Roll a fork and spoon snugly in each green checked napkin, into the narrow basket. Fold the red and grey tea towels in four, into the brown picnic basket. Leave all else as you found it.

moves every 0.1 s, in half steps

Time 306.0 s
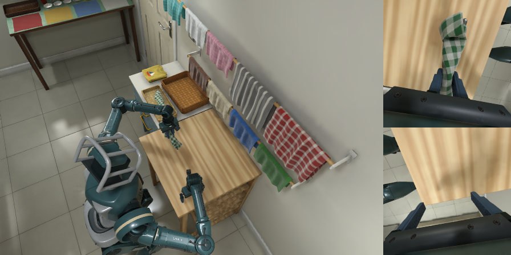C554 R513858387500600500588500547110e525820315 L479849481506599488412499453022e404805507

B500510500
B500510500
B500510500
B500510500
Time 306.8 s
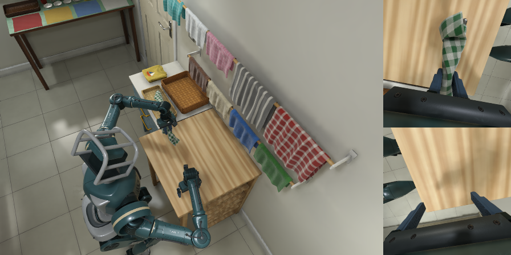C554 R509858394500600500588500547110e521820322 L476849488506599488412499453022e400805514

B500504500
B500503500
hold
B500501500
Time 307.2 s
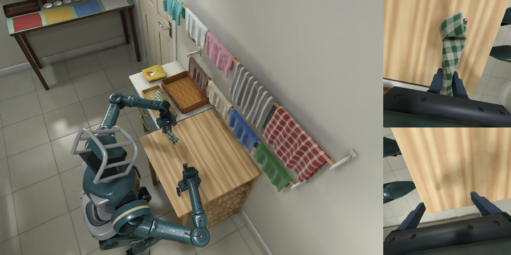C554 R509858395500600500588500547110e520820323 L475849490506599488412499453022e400805515

B500502500
B500503500
B500505500
B500506500
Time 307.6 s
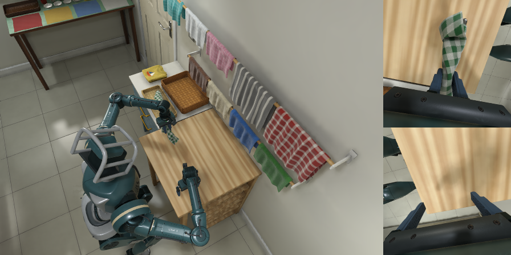C554 R508858396500600500588500547110e520820325 L474849491506599488412499453022e399805516

B500508500
B500509501
B500509501
B500510500
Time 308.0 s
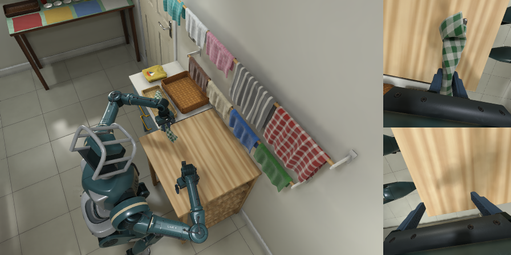C554 R506858400500600500588500547110e518820328 L472849494506599488412499453022e397805519

B500510500
B500510500
B500510500
B500510500
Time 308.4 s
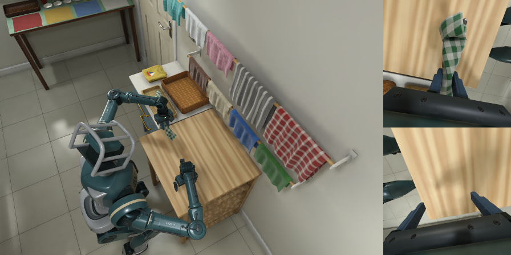C554 R504858403500600500588500547110e516820332 L470849498506599488412499453022e395805523

B500510500
B500509500
B500508500
B500507500
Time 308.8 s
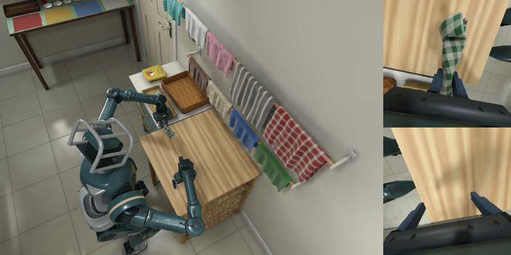C554 R503858406500600500588500547110e514820335 L469849501506599488412499453022e393805527

B500505500
B500504500
hold
B500501500
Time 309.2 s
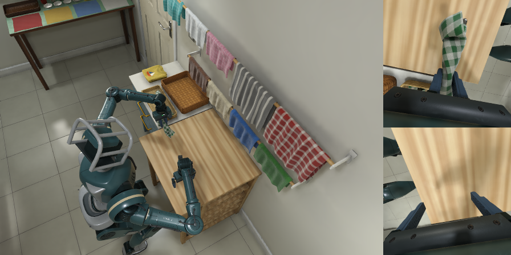C554 R502858408500600500588500547110e513820337 L468849503506599488412499453022e392805528

B500502500
B500505500
B500507500
B500509500
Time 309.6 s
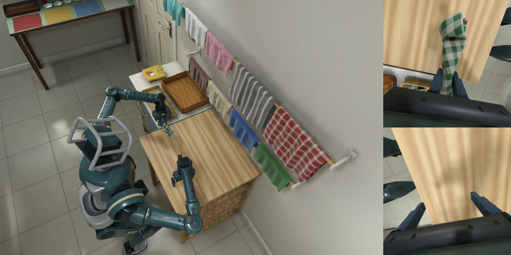C554 R501858409500600500588500547110e513820338 L467849504506599488412499453022e391805530

B500509500
B500508500
B500505500
hold
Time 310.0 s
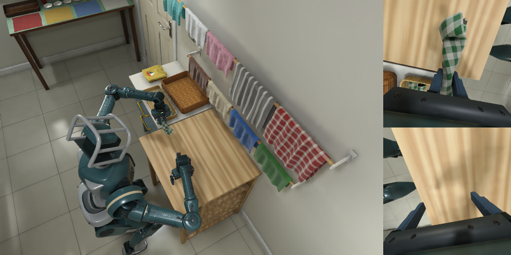C554 R499858413500600500588500547110e511820341 L465849507506599488412499453022e390805533

hold
B502500500
B504500500
B506500500
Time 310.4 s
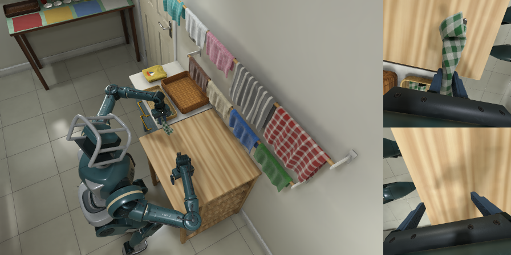C554 R499858413500600500588500547110e512820341 L466849507506599488412499453022e391805533

R500502500 B507500500
B508500500
B509500500
B509500500
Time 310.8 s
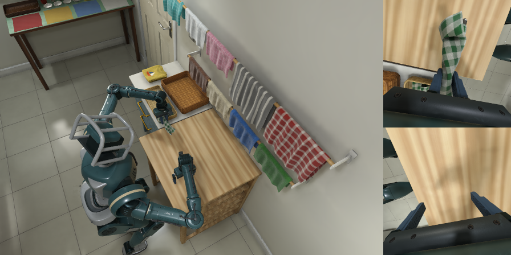C554 R503858415500600500588500547110e515820343 L469849509506599488412499453022e394805535

B510500500
B511500500
B511500500
B510500500
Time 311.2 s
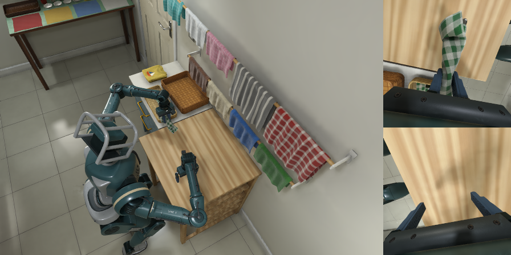C554 R507858417500600500588500547110e518820345 L473849511506599488412499453022e397805537

B509500500
B509500500
B508500500
B507500500
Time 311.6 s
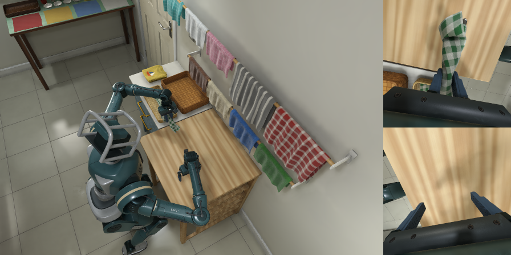C554 R510858419500600500588500547110e522820347 L476849513506599488412499453022e401805538

B505500500
B504500500
hold
hold
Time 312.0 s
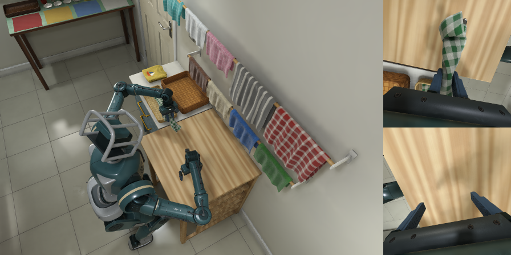C554 R512858419500600500588500547110e523820348 L478849514506599488412499453022e402805539

B502500500
B505500500
B507500500
B509500500
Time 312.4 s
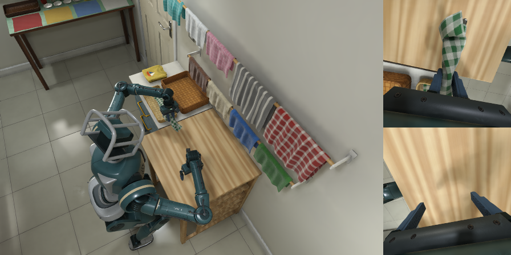C554 R513858420500600500588500547110e525820348 L479849515506599488412499453022e404805540

B509500500
B509500500
B507500500
B505500500
